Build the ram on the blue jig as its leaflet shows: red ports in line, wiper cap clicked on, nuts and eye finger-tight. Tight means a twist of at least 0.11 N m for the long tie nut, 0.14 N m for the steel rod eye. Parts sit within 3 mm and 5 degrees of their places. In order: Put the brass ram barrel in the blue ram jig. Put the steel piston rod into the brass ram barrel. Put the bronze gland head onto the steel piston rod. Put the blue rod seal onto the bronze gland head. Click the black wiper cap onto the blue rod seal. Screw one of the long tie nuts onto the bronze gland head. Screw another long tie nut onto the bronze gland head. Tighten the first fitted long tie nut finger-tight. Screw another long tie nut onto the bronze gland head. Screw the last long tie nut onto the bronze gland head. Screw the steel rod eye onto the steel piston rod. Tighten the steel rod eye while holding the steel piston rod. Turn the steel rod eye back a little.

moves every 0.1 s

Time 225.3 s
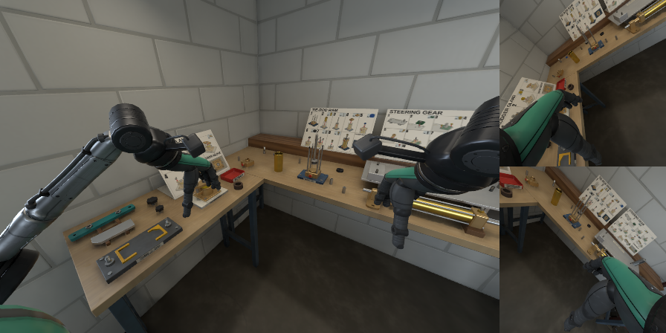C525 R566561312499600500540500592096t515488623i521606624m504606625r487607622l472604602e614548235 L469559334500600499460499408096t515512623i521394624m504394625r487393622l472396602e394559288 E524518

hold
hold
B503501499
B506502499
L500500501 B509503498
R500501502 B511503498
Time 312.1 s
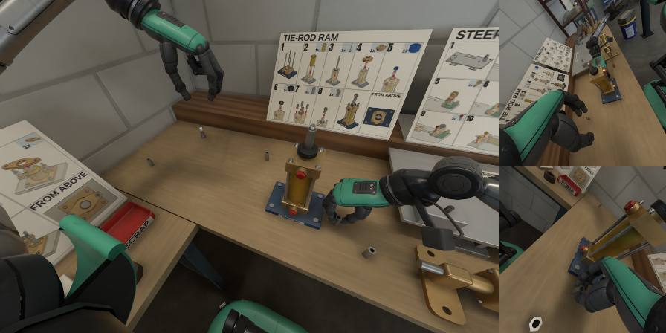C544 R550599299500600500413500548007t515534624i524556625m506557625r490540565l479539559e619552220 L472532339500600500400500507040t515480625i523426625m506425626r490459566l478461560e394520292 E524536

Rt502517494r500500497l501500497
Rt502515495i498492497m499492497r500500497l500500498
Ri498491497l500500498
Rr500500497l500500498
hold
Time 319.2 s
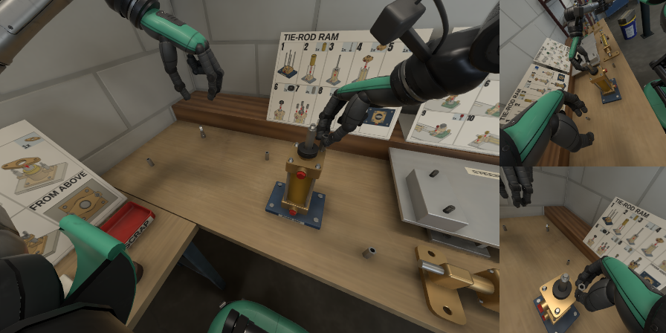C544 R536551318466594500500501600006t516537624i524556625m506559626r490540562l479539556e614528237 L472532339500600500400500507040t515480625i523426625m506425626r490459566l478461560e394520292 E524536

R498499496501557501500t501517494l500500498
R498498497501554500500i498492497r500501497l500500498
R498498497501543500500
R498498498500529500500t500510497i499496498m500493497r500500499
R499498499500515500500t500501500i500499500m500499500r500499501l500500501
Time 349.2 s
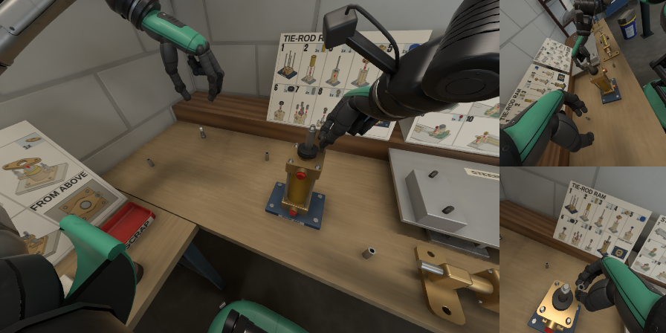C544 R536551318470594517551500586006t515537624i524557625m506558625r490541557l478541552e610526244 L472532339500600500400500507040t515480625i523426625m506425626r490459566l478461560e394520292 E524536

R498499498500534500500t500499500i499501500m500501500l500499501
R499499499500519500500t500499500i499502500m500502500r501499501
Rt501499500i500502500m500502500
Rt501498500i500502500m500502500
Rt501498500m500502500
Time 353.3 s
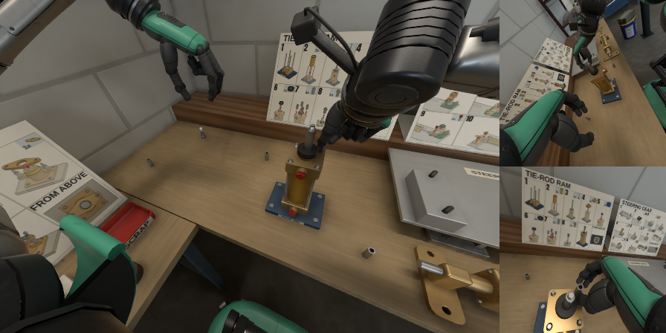C544 R536551317478594526576499565012t514535623i523562625m505563625r491540558l479539553e603522251 L472532339500600500400500507040t515480625i523426625m506425626r490459566l478461560e394520292 E524536

R500495500
R499487500500499500500
R501481498501493499500t501492501i500506501m500505500r500500503l500500502
R504481495502481497500l501499503
R507487491503471496500m501504500r500500503
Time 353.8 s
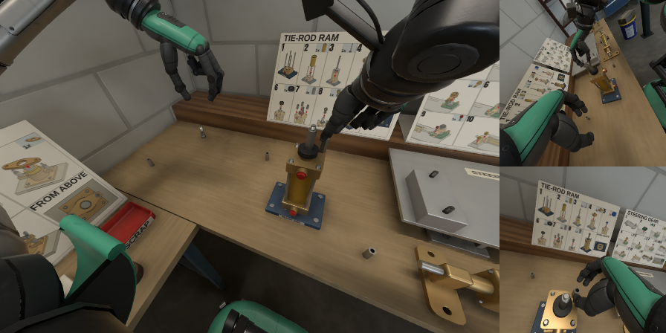C544 R537544316476594524563496577025t515527624i523567626m505567625r491539561l479539556e606521248 L472532339500600500400500506040t515480625i523426625m506425626r490459566l478461560e394520292 E524536

R509497488503467496500r500500502l501499502
R510505487504467496500r500500502l500500502e527516462
R510509488504467495500r500500502e524515461
R509511487504467495500r500500502l500500501
R509512487504467496500l500500501
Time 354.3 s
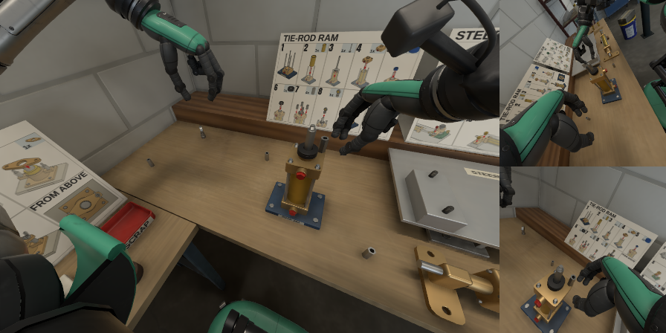C544 R541548310473595515509488599027t515526624i523567626m506568625r491539564l479538558e618528230 L472532339500600500400500507040t515480625i523426625m506425626r490459566l478461560e394520292 E524536

R510516485503467496500r499501501l500500501
R512518484503466495500r499501501
R512520483503466495500r500501501l500501501
R512522483503467496500
R512522482503467496500
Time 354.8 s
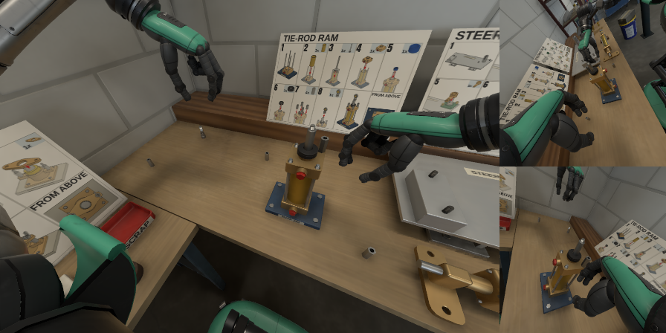C544 R547557301475597504452484586027t515526624i523567626m506568625r490540566l479539559e622536215 L472532339500600500400500507040t515480625i523426625m506425626r490459566l478461560e394520292 E524536

R512522482503467496500
R511522482504467495500
R511523482504467495500
R511522482503466495500e499508502
R511521483503466495500e498507507
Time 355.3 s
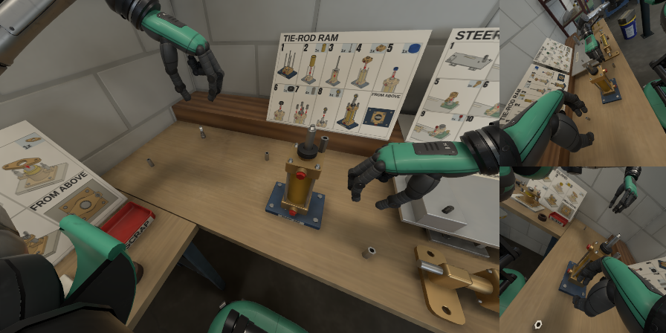C544 R553568291482598498412484544027t515526624i523567626m506568625r490540566l479539560e622542211 L472532339500600500400500506040t515480625i523426625m506425626r490459566l478461560e394520292 E524536

R510520484503466495500e497507511
R509521485503466495500e496508514
R507520486503466495500
R507519487503467494500
R507520487503467494500
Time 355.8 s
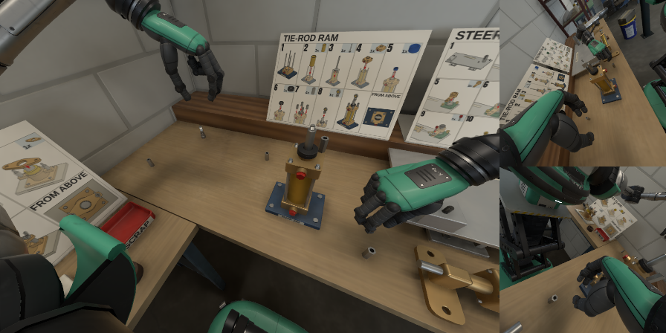C544 R558579284492600497401491487027t515526624i523567626m506568625r490540566l479539560e621546217 L472532339500600500400500507040t515480625i523426625m506425626r490459566l478461560e394520292 E524536

R508525486503468495500
R507529487502470495500
R505528491502473495500
R502521495502479496500
R500510498501489498500e498500506
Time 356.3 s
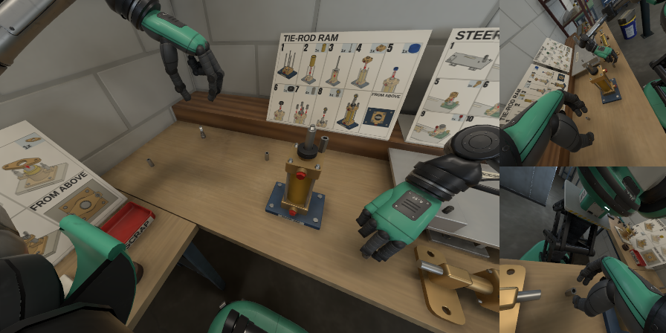C544 R561591279499600499417499444027t515526624i523567626m506568625r490540566l479539560e618550224 L472532339500600500400500507040t515480625i523426625m506425626r490459566l478461560e394520292 E524536

hold
hold
hold
R500505500
R501510500501500500500
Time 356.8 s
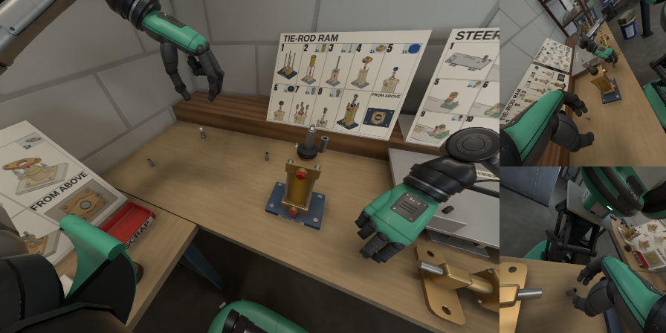C544 R561593279500600499417499444027t515526624i523567626m506568625r490540566l479539560e618550224 L472532339500600500400500507040t515480625i523426625m506425626r490459566l478461560e394520292 E524536

R501513500
R501514499
R500513499
R500511499
R500506500
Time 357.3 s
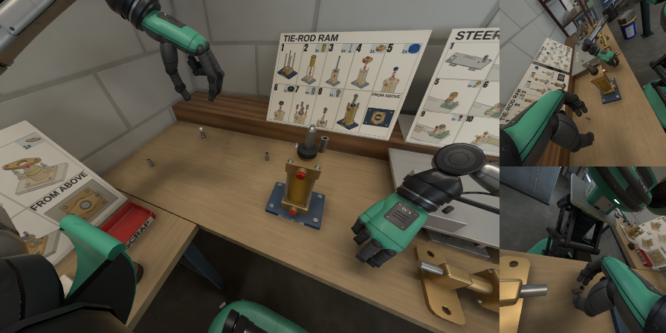C544 R561599279500600500417500444027t515526624i523567626m506568625r490540566l479539560e617552223 L472532339500600500400500507040t515480625i523426625m506425626r490459566l478461560e394520292 E524536

hold
hold
Rt500502500i500496500m500497500
Rt500504500i500494500m500495500
Rt500504500i500493499m500495500
Rt500504500i500493499m500495500
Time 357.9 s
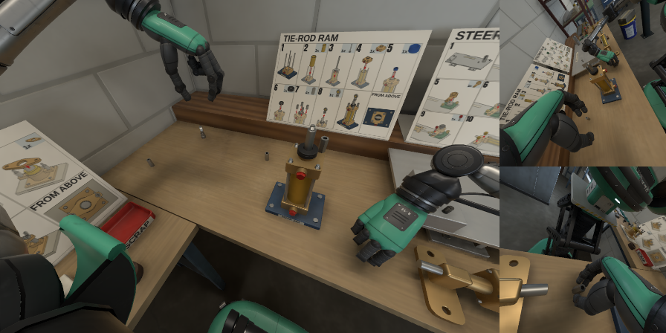C544 R561599279500600500417500443019t515529624i523562626m506564625r490540566l479539560e617552223 L472532339500600500400500507040t515480625i523426625m506425626r490459566l478461560e394520292 E524536

Rt500504500i500494500m500495500
Rm500495500
Rt500504500i500495500m500495500
Rt500499500i500499500m500494500
Rt500503499i500498499m500498499
